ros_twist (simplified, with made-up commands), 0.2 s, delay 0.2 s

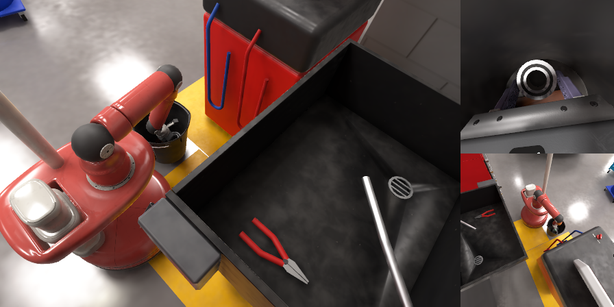R 449 178 47, 42 0 -91, 0 -100 0, 72. Camera -9 -565 1331, 41 30 -86, 68 -73 7

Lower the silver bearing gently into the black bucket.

twist: {linear: {x: 0.000, y: -0.003, z: -0.013}, angular: {x: -0.01, y: 0.02, z: 0.00}}
gripper: {position: 0.085}
